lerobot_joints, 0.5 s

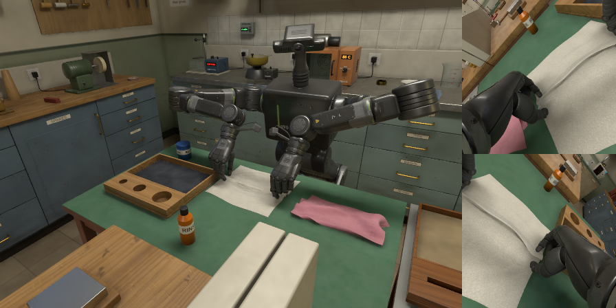R joints 109 44 -96 131 -120 82 -95, 445 -112 14, -2 0 -100, 100 9 -2, 15, tips 15 22 124, 16 60 123, 6 43 64, -9 41 57, -21 40 52. L joints -48 143 60 130 64 -64 93, 448 105 15, -1 0 -100, -99 12 1, 17, tips 14 -20 124, 16 -62 123, 7 -44 64, -10 -41 57, -22 -40 52. Torso joints 171. Base. Camera 1175 433 556, -73 -52 -45, -56 83 -5
{"right_j1.pos": 109.4, "right_j2.pos": 43.7, "right_j3.pos": -95.5, "right_j4.pos": 130.7, "right_j5.pos": -120.3, "right_j6.pos": 82.1, "right_j7.pos": -94.8, "right_grip.pos": 15, "right_thumb_x.pos": 14.6, "right_thumb_y.pos": 22.2, "right_thumb_z.pos": 123.9, "right_index_x.pos": 16.1, "right_index_y.pos": 60.4, "right_index_z.pos": 123.3, "right_middle_x.pos": 6.2, "right_middle_y.pos": 43.4, "right_middle_z.pos": 64.1, "right_ring_x.pos": -9.4, "right_ring_y.pos": 40.7, "right_ring_z.pos": 57.4, "right_little_x.pos": -21.4, "right_little_y.pos": 40.3, "right_little_z.pos": 52.0, "left_j1.pos": -48.2, "left_j2.pos": 142.5, "left_j3.pos": 59.5, "left_j4.pos": 129.9, "left_j5.pos": 63.8, "left_j6.pos": -63.7, "left_j7.pos": 93.1, "left_grip.pos": 18, "left_thumb_x.pos": 14.2, "left_thumb_y.pos": -20.5, "left_thumb_z.pos": 124.3, "left_index_x.pos": 16.3, "left_index_y.pos": -61.6, "left_index_z.pos": 123.2, "left_middle_x.pos": 6.7, "left_middle_y.pos": -44.1, "left_middle_z.pos": 64.3, "left_ring_x.pos": -9.8, "left_ring_y.pos": -41.1, "left_ring_z.pos": 57.2, "left_little_x.pos": -21.5, "left_little_y.pos": -40.3, "left_little_z.pos": 52.1, "t1.pos": 171.2, "forward.pos": 0.0, "left.pos": 0.0, "turn_left.pos": 0.0}

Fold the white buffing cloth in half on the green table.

{"right_j1.pos": 109.0, "right_j2.pos": 43.7, "right_j3.pos": -95.9, "right_j4.pos": 130.6, "right_j5.pos": -121.4, "right_j6.pos": 81.9, "right_j7.pos": -94.7, "right_grip.pos": 0, "right_thumb_x.pos": 16.4, "right_thumb_y.pos": 38.0, "right_thumb_z.pos": 121.2, "right_index_x.pos": 17.2, "right_index_y.pos": 55.9, "right_index_z.pos": 121.9, "right_middle_x.pos": 6.2, "right_middle_y.pos": 45.6, "right_middle_z.pos": 62.6, "right_ring_x.pos": -10.0, "right_ring_y.pos": 43.4, "right_ring_z.pos": 55.6, "right_little_x.pos": -21.6, "right_little_y.pos": 42.0, "right_little_z.pos": 50.5, "left_j1.pos": -48.7, "left_j2.pos": 142.6, "left_j3.pos": 59.2, "left_j4.pos": 129.9, "left_j5.pos": 62.4, "left_j6.pos": -63.7, "left_j7.pos": 93.8, "left_grip.pos": 0, "left_thumb_x.pos": 16.2, "left_thumb_y.pos": -36.5, "left_thumb_z.pos": 121.3, "left_index_x.pos": 16.8, "left_index_y.pos": -57.5, "left_index_z.pos": 123.0, "left_middle_x.pos": 6.7, "left_middle_y.pos": -45.0, "left_middle_z.pos": 62.3, "left_ring_x.pos": -10.8, "left_ring_y.pos": -43.7, "left_ring_z.pos": 55.4, "left_little_x.pos": -21.5, "left_little_y.pos": -41.1, "left_little_z.pos": 51.6, "t1.pos": 170.6, "forward.pos": 0.2, "left.pos": 0.0, "turn_left.pos": 0.0}
